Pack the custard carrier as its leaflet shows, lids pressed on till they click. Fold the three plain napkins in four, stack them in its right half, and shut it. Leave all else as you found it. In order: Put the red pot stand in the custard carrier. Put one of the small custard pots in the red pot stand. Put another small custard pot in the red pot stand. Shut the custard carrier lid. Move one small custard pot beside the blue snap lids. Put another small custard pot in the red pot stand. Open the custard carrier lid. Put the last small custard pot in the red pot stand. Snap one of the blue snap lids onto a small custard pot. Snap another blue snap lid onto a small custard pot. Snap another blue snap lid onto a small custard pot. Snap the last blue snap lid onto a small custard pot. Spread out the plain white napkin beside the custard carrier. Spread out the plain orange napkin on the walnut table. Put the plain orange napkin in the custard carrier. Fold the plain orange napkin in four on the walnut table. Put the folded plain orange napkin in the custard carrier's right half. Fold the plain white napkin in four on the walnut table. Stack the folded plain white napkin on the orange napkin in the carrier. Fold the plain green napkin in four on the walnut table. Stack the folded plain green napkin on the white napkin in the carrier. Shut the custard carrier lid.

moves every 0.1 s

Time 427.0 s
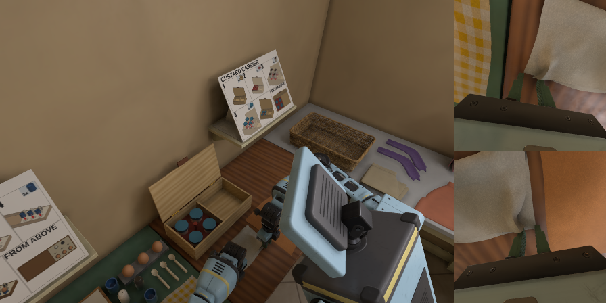C540 R546781428500600499566500575020e601712481 L509781385499600500566500575020e480711315

R501500503500500500494 L497500499500500500487
R502500503 L496500498
R502499503501500500496 L496500498500500499496e500496496
R501498504e503495502 L497498498
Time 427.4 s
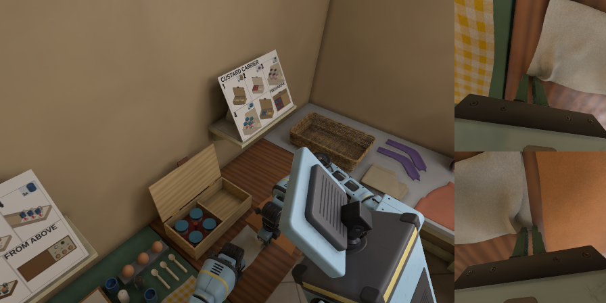C540 R547781429500600500566500575010e602712482 L507781384500600500566500575010e480711314

R501496503 L497496498
R502493503 L497494497
R503491502500500500512 L497492497500500500508
R502488499 L499488496
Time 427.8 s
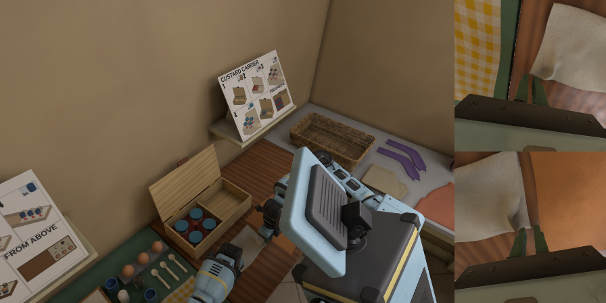C540 R548777430500600500566500575022e604710483 L506778383500600500566500575010e480709311

R501486495500499500524 L501485494500500500523
R501484491 L502483492
R502484489500500500515 L503482492499500500530
R501487492 L502485494
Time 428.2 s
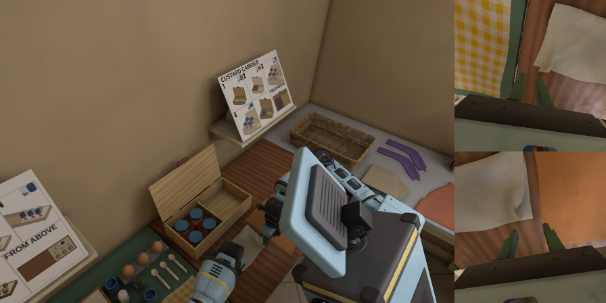C540 R548771427500600500566500575051e603706482 L507771380500600500566500575024e480706308

R501490494 L502490495500500500500
L501494498
R500499499 L500498499
hold
R500500500
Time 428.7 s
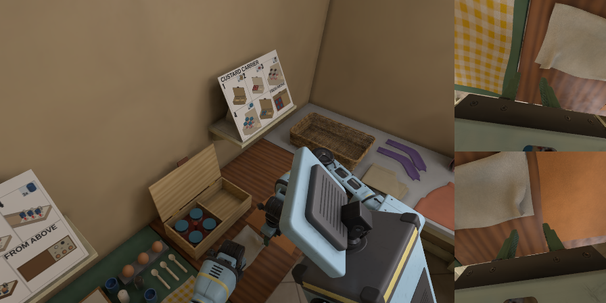C540 R549769425500600500566500575051e602705481 L507768379500600500566500575040e481705306

hold
B501497500
B502492500
B503487500
B504482500
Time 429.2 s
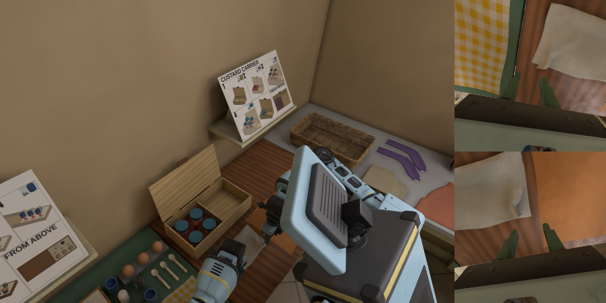C540 R550769428500600500566500575051e604705484 L509769381500600500566500575040e482705309

B505478500
B506474500
B507471500
B507468500
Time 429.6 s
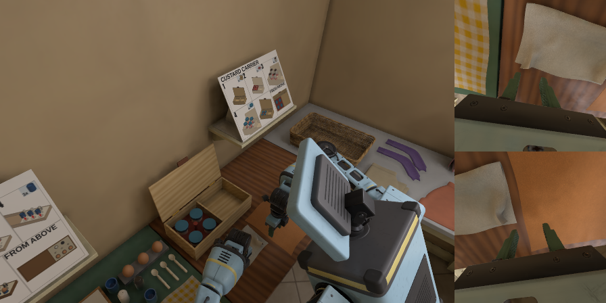C540 R555769437500600500566500575051e609705494 L513769390500600500566500575040e488705319

B507466500
B508465500
B508464500
B508464500
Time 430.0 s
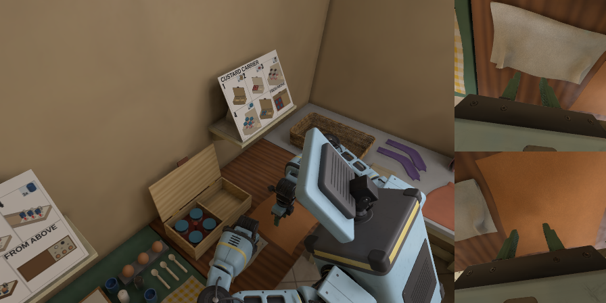C540 R562768450500600500566500575051e617705508 L521768404500600500566500575040e495705333

B508466500
B508468500
B507470500
B506473500
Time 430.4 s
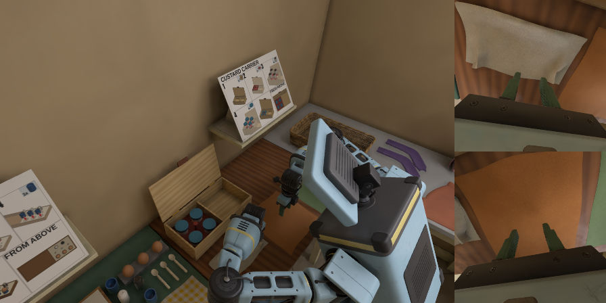C540 R570769466500600500566500575051e624705521 L529769419500600500566500575040e502705347

B505477500
B504482500
B503486500
B502491500
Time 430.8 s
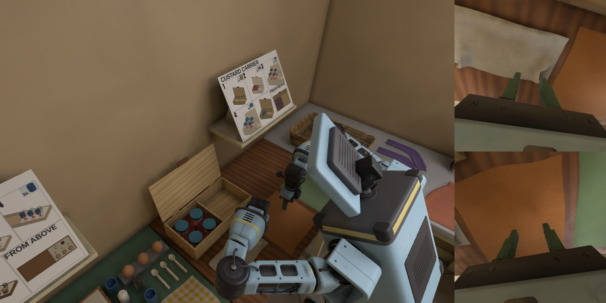C540 R574769473500600500566500575051e628705529 L533769426500600500566500575040e507705354

hold
hold
hold
L496502498500500500503
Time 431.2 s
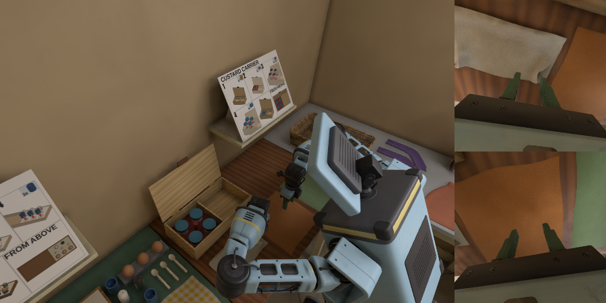C540 R575769474500600500566500575051e628705530 L533769427500600500566500575040e507705355

L492504496500500500507
L485506492
L479509489500500500505
L476511488
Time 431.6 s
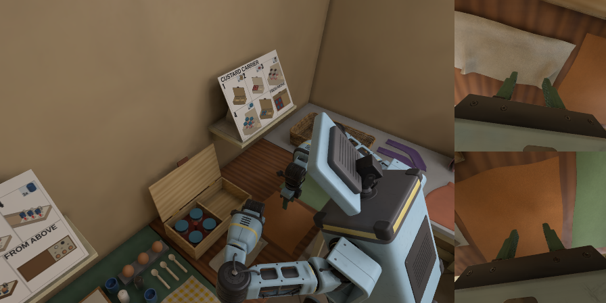C540 R575769474500600500566500575051e629705530 L527771424500600500566500575052e508708350

L476512488
L479512490
L484512492
L490513495
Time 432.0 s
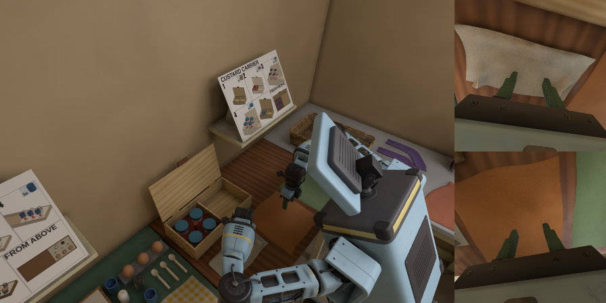C540 R575769474500600500566500575051e629705530 L518777419500600500566500575052e509711343

L494512497500500501503
L496509499
L498505500
L499502500
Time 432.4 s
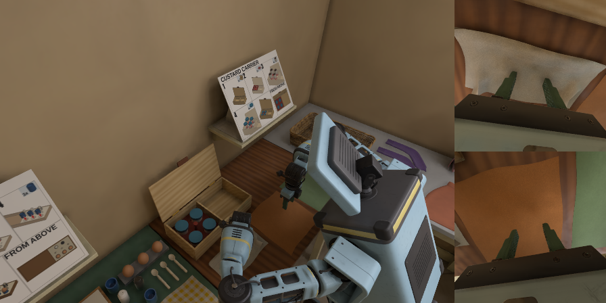C540 R575769474500600500566500575051e629705530 L516781418500600500566500575055e509713343

L500501500
hold
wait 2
L500501500
L500502500
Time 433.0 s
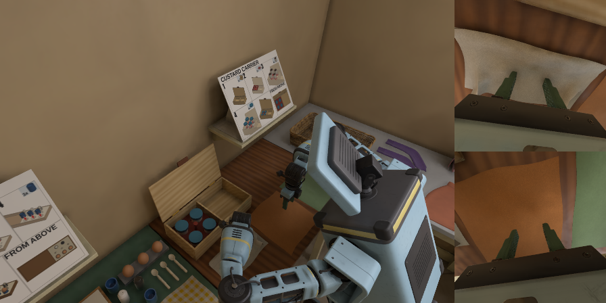C540 R575769474500600500566500575051e629705530 L516781418500600500566500575055e509713343

L500503500
L500504500
L500504500
L500504500
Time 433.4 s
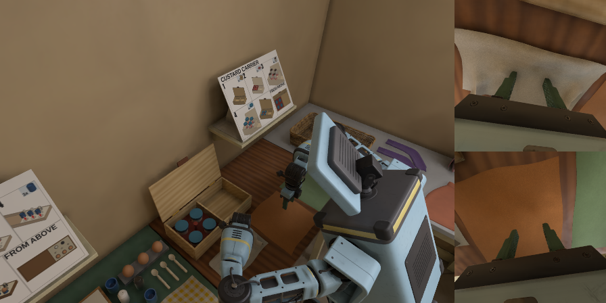C540 R575769474500600500566500575051e629705530 L516782419500600500566500575055e509713343

L500504500500500500497
hold
hold
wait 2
L500504499500500500496
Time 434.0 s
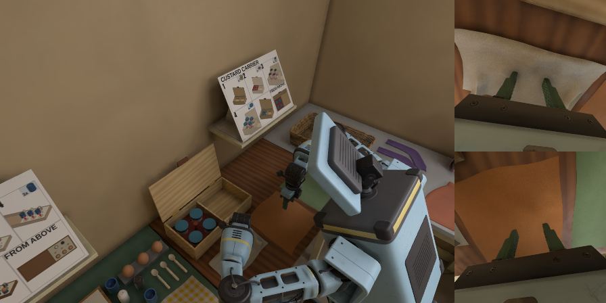C540 R575769474500600500566500575051e629705530 L516782419500600500566500575052e509713343

hold
hold
L500503499
L500503499500500499494
hold
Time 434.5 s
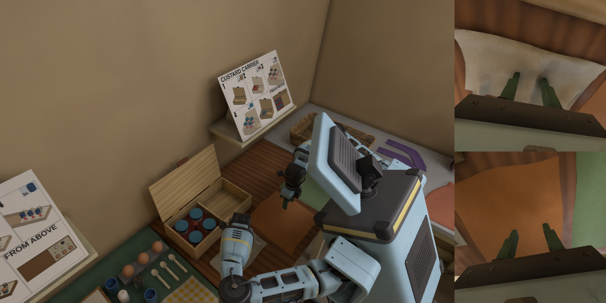C540 R575769474500600500566500575051e629705530 L516782419500600500566500575042e509713343

L500504500500500500500
hold
L500503500500500500494
hold
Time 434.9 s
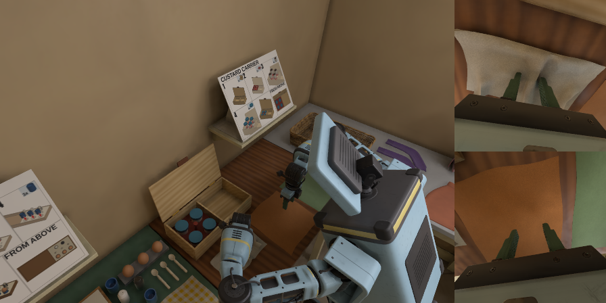C540 R575769474500600500566500575051e629705530 L516782419500600500566500575037e509713343

hold
hold
L500504499500500500495
hold
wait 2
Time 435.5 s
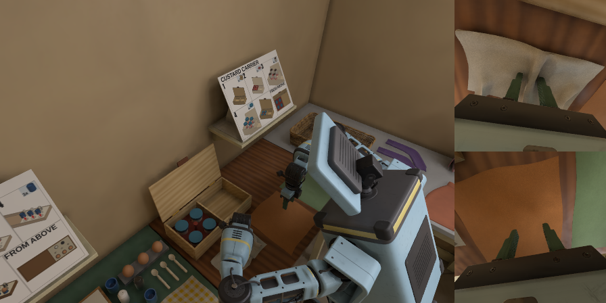C540 R575769474500600500566500575051e629705530 L516782419500600500566500575032e509713343

L500503499500500499494
hold
L500504500500500500500
hold
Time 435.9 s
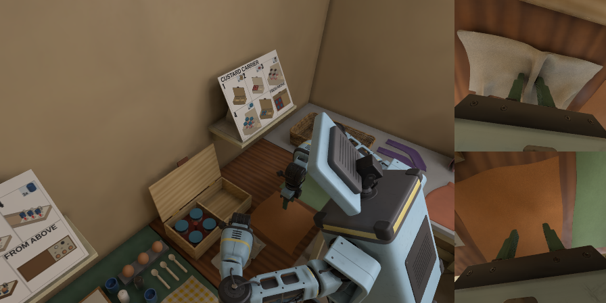C540 R575769474500600500566500575051e629705530 L516782419500600500566500575026e509713343

L500503500500500500494
hold
hold
hold
